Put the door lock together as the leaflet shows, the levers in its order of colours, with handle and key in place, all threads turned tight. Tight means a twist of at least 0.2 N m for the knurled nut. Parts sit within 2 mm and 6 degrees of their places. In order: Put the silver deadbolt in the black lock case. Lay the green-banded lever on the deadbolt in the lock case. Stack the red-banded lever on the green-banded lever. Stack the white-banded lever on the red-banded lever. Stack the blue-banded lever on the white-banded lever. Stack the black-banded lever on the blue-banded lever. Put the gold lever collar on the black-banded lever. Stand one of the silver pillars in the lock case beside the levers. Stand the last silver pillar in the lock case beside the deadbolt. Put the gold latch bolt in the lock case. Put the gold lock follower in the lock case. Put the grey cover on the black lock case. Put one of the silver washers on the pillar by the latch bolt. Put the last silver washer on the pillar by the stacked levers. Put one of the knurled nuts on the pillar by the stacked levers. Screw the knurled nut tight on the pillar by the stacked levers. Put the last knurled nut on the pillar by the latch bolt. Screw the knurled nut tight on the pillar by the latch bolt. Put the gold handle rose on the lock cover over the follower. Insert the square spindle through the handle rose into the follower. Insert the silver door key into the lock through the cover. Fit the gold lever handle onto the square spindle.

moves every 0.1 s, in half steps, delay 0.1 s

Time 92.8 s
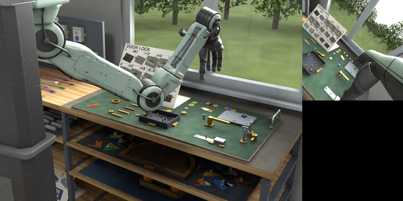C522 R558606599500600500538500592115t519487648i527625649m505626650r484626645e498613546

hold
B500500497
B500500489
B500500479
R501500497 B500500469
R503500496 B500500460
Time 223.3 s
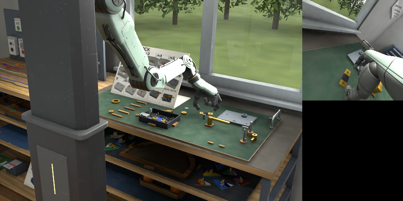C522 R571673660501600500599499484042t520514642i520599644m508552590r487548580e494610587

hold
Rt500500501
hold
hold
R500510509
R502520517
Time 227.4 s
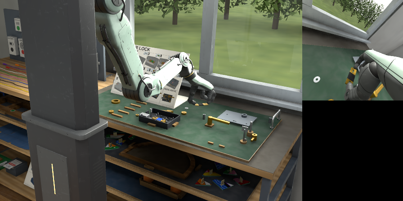C522 R564666658501600500598499521035t521519634i521593635m509554576r487552567e488618576

R473492487501464502500
R473494487501464502500
R473494487501464502500
R471496488501464502500
R473496487500464500500
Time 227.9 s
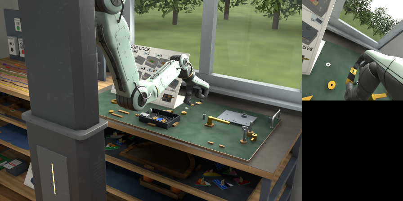C522 R557664655500600501586499551035t521519634i521593635m509554576r487552567e483622566

R473496487500464500500
R473496487501464502500
R473496487501464502500
R473498487501462502500
R473500487501462502500
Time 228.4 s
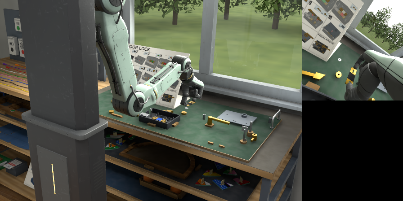C522 R548663652499600502561499579035t521519634i521593635m509554576r487552567e480625559

R473498487501464502500
R473500487499464503500
R473500487499464503500
R471500488499464503500
R473500487501464502500
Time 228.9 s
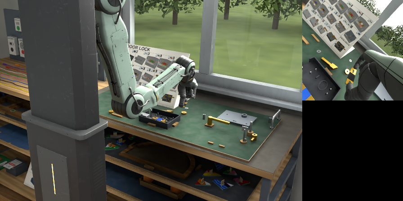C522 R540663648498600501529499596035t521519634i521593635m509554576r487552567e480625556

R473500487501464502500
R473500487499464503500t499513497
R474502489499464503500
R474504489499464503500
R473504487498464501500
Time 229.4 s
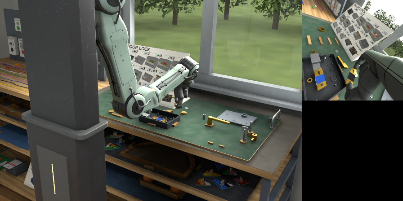C522 R533663645497600501494499600035t520519634i521593635m509554576r487552567e481625556

R471502488498464501500
R471502488499464503500
R474504489501464502500
R474506489501464502500
R471506488499464503500
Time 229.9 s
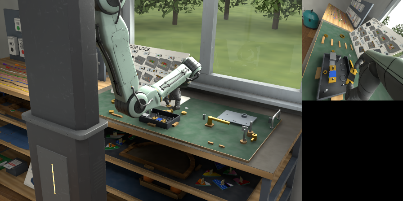C522 R525664641496600499460499592035t520519634i521593635m509554576r487552567e483624557

R471506488498464501500
R471510488498464501500
R471510488499462503500
R473514487499464503500
R474518489498466501500
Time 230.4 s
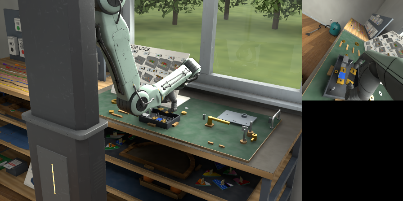C522 R517666638496600497431499572035t520519634i521593635m509554576r487552567e485623560

R477522490498472501500
R483524493498480501500
R491516496500490500500
hold
R502500499500500500500
